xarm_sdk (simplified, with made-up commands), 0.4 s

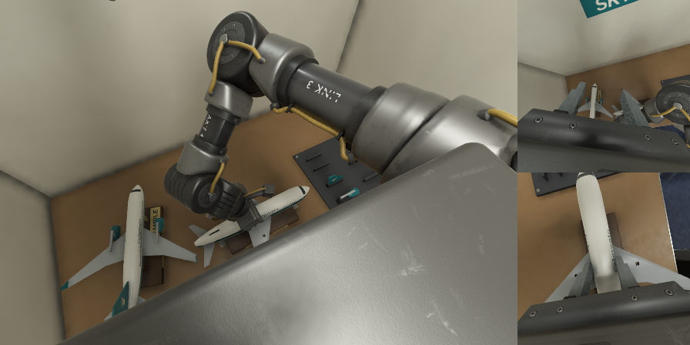R 327 -128 114, 1 -40 -91, -100 -4 1, 41. L 485 17 638, 50 5 -87, -37 -89 -26, 62. Base. Head -26 61. Camera 110 -29 765, 44 -21 -87, -44 -90 0
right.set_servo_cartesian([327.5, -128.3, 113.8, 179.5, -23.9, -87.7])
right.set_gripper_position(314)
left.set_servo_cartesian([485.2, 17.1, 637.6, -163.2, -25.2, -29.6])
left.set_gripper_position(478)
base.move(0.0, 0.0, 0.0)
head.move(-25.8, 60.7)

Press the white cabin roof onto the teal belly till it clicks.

right.set_servo_cartesian([327.8, -128.3, 103.3, 179.8, -24.5, -87.7])
right.set_gripper_position(9)
left.set_servo_cartesian([484.9, 17.4, 637.7, -163.2, -25.2, -29.6])
